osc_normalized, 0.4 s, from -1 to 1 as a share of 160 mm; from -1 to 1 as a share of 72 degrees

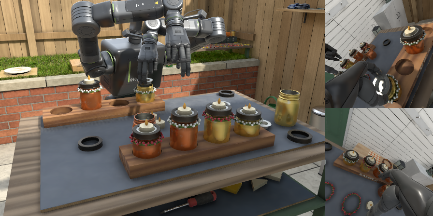R 570 -122 1077, 2 -1 -100, 88 -48 2, 96, tips 15 -11 124, 24 104 125, 6 105 125, -10 40 65, -22 39 60. L 352 -131 996, 1 -1 -100, -75 66 -1, 58, tips 15 -8 124, 24 -81 126, 6 -81 125, -10 -41 61, -21 -40 55. Base. Camera 1267 -720 1290, -75 56 -36, 60 80 0

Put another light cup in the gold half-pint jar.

[0.000, 0.000, 0.000, 0.000, 0.000, 0.000, -0.99, 0.000, 0.000, 0.000, 0.000, 0.000, 0.000, 0.000, 0.000, 0.000, 0.000, 0.000, 0.000, 0.000, 0.000, 0.000, -0.004, 0.000, -0.082, 0.000, 0.000, 0.000, 0.09, 0.000, 0.000, 0.000, 0.000, 0.000, 0.000, 0.000, 0.000, 0.000, 0.000, 0.000, 0.000, 0.000, 0.000, 0.000, 0.000, 0.000, 0.000]
